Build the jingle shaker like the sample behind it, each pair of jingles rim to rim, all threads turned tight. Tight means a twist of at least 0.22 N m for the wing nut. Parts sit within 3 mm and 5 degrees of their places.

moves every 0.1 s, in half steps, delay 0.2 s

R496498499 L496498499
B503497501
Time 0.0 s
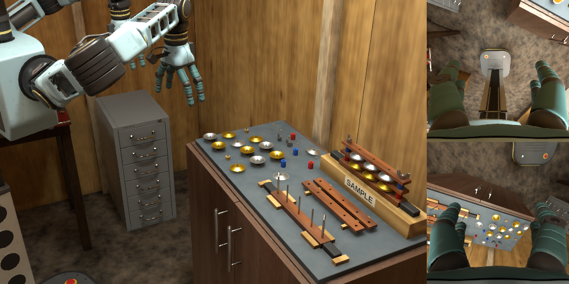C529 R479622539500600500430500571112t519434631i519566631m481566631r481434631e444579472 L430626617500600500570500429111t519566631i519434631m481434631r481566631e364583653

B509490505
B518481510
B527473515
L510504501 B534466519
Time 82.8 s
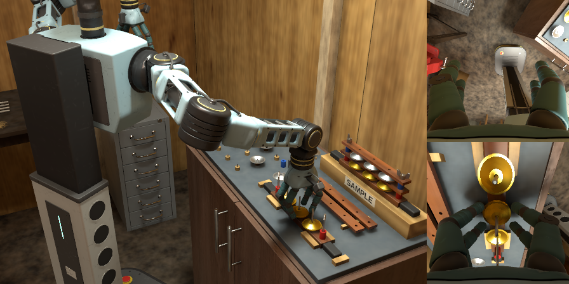C529 R556694509500600500409500459041t519471631i519528631m481528631r481472631e496611469 L431626652500600500581500442111t519566631i519434631m481434631r481566631e359590667

R492402514e483490494
R479410550e497494497
R464440590e521500506
R455474618e545500518
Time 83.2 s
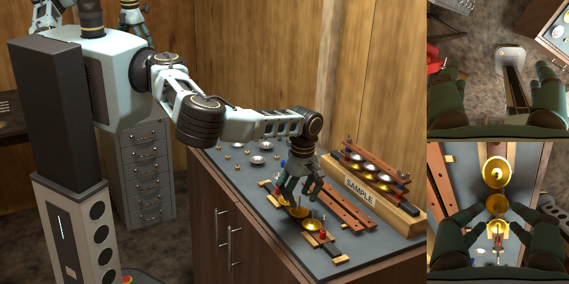C529 R556683509500600500409501459040t519472631i519528631m481528631r481472631e494609468 L432626652500600500581500442111t519566631i519434631m481434631r481566631e359590667

R449494631e563502527
R448504635e577502537
R446508637e584506551
R446510637e593506562
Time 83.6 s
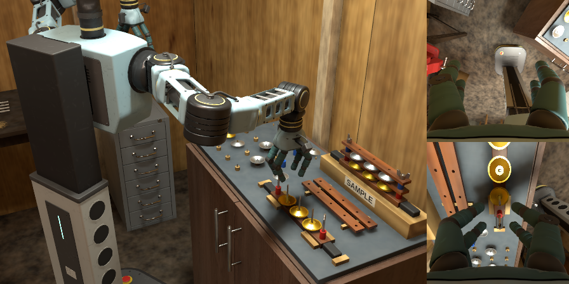C529 R548676531501600499409500459040t519472631i519529631m481528631r481472631e503609472 L431626652500600500581500442111t519566631i519434631m481434631r481566631e359590667

R445510639e600506578
R447510639
R447508639
R448508637
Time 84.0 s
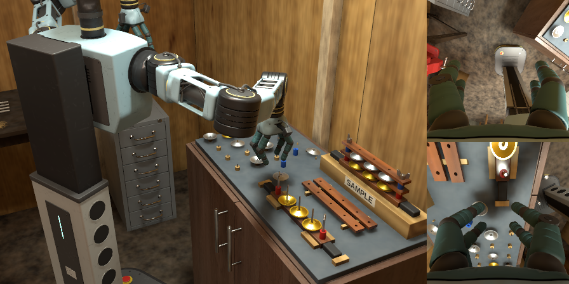C529 R540677552500600499409500459040t519472631i519529631m481528631r481472631e516609481 L431626652500600500581500442111t519566631i519434631m481434631r481566631e359590667

R446508637
R446510637
R445510639e552506648
R445510639e537504652
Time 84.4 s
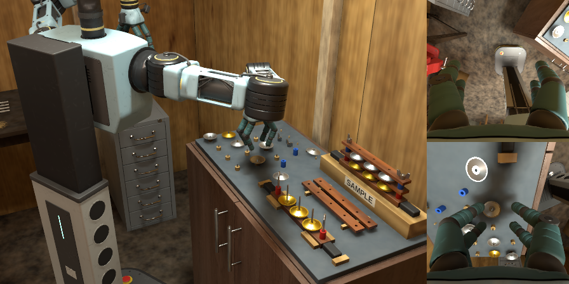C529 R532679576500600499409500459040t519472631i519529631m481528631r481472631e532610502 L431626652500600500581500442111t519566631i519434631m481434631r481566631e359590667

R445508639e522500655
R446508637e504508652
R448510635e491508644
R450522629
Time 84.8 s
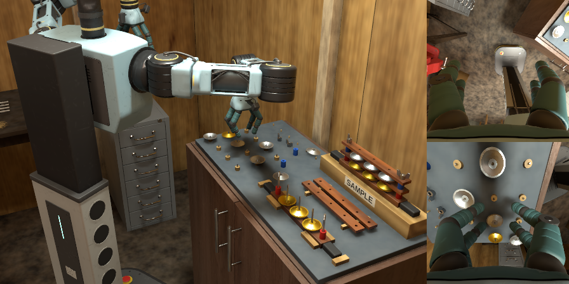C529 R523681601500600499409500459040t519472631i519529631m481528631r481472631e540611528 L431626652500600500581500442111t519566631i519434631m481434631r481566631e359590667

R453534616
R466540582
R480542544
R492530516
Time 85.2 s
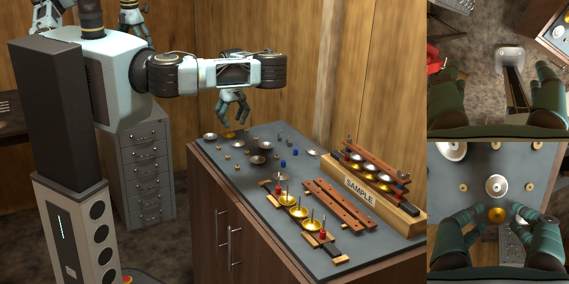C529 R514685624500600499409499459040t519472631i519529631m481528631r481472631e537613553 L431626653500600500581500442111t519566631i519434631m481434631r481566631e359590667

hold
hold
hold
hold
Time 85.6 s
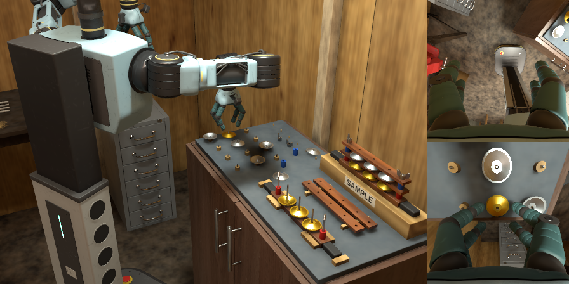C529 R512690630500600500409500459040t519472631i519529631m481528631r481472631e535616560 L431626652500600500581500442111t519566631i519434631m481434631r481566631e359590667

R501518498
R501536498
R501546498
R501544498
